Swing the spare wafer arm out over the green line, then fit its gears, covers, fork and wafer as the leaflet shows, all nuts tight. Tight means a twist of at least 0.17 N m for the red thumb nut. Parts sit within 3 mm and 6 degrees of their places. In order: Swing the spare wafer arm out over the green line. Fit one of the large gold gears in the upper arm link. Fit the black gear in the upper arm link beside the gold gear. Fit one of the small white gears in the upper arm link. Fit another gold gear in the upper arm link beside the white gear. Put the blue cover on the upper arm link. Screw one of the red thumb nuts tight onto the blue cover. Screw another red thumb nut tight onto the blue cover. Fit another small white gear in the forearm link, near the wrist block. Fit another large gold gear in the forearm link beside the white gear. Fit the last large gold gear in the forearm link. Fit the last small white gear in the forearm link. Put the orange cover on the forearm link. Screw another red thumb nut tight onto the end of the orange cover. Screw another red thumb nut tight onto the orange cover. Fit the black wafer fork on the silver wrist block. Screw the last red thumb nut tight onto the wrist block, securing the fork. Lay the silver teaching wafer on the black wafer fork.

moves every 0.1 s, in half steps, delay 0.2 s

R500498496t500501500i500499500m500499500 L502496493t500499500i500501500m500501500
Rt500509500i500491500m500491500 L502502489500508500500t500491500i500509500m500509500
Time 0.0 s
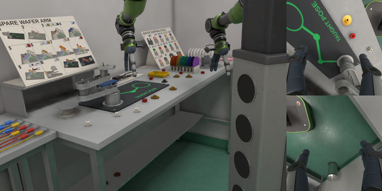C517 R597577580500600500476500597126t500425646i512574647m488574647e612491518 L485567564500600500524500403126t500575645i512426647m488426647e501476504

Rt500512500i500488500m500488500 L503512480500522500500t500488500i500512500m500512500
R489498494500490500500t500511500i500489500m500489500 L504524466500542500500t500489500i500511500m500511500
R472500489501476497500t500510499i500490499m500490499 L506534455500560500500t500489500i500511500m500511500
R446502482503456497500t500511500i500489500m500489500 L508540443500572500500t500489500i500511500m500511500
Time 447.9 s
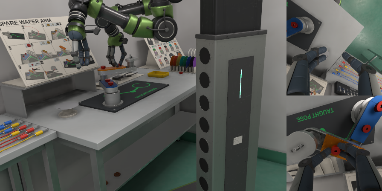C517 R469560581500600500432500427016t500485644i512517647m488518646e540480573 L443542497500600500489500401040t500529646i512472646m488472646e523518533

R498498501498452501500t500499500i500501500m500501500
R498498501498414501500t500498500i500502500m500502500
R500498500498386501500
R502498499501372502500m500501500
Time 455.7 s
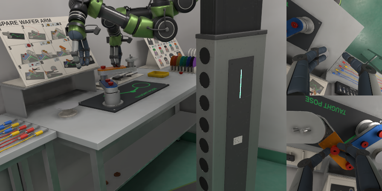C517 R468560580499600499459499409016t500483645i512515646m488517646e545486572 L443542498500600500489500401040t500529646i512472646m488472646e523518533

hold
hold
hold
Rt500507498i500495499
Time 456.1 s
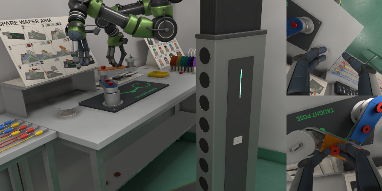C517 R468560580500600500432500427016t500484644i512516646m488517646e540480573 L442542497500600500489500401040t500529646i512472646m488472646e523518533

Rt500504499i500497499m500496499
R503498501500496500500t500501500i500499500m500499500
R501498502500486500500t500499500i500501500m500501500
R501498502500452500500t500499500m500501500
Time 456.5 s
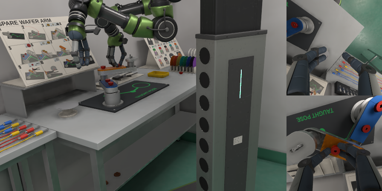C517 R468560580500600500432500427017t500483645i512517646m488518646e540480573 L443542498500600500489500401040t500529646i512472646m488472646e523518533

R500500500500414500500
R500500500501386502500
R502498499501372502500
R504496500503368501500
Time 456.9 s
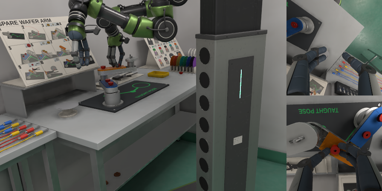C517 R468560581500600499463499407020t500482645i512519646m488519646e546487572 L442542498500600500489500401040t500529646i512472646m488472646e523518533

R504496500503366501500i500499499
R503498501503364501500t500501499
R502498499501364502500
R502498499501364504500
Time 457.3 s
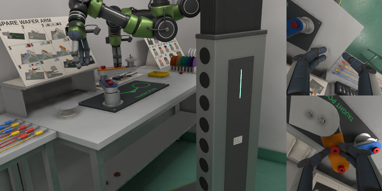C517 R468560581501600499534498406020t500482645i512518646m488519646e559499572 L443542498500600500489500401040t500529646i512472646m488472646e523518533

R502496499501372504500
R500496500502406506500
hold
hold
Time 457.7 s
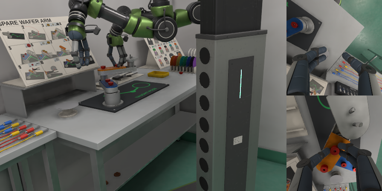C517 R468560581501600499586499449020t500481644i512518645m488519646e569506575 L443542498500600500489500401040t500529646i512472646m488472646e523518533

Rm500499500
R504500500500498500500
hold
Rt500501500i500500501
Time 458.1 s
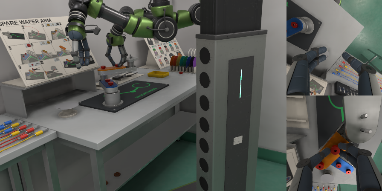C517 R467560580500600500591500458020t500482644i512518645m488519646e570506576 L442542497500600500489500401040t500529646i512472646m488472646e523518533

Rt500498501i500498501m500500499
Rt500497501i500497501m500501500
Ri500496500
R502498499i500495500
Ri500499500
Rt500504499i500497499m500497499
Rt500508498i500495498m500494499
Rt500510497i500492497m500492498
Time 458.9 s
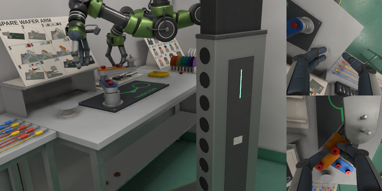C517 R467560581500600500591500458021t500480645i512516647m488520646e570507576 L443542498500600500489500401040t500529646i512472646m488472646e523518533

Rt500506498i500494497m500494498
Ri500494498
R502498499500508500500
R504498499500542500500m500495499
R504498499500582500500
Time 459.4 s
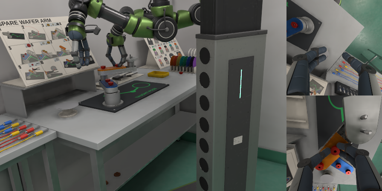C517 R467560581500600500590500457016t500483644i512515646m488518646e570506576 L443542498500600500489500401040t500529646i512472646m488472646e523518533

R504498499500614500500
R503498497500630500500
R503498497502636499500t500507498i500494498m500494498
R501498497502638499500t500508498i500493498m500493498
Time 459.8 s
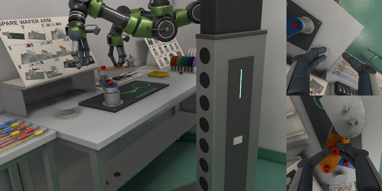C517 R468560581500600499558499418016t500483644i512514646m488518646e564503574 L443542498500600500489500401040t500529646i512472646m488472646e523518533

R501498497504638499500t500508497
R501498497504638499500
R501498497502638499500t500509497
R502498499502632499500
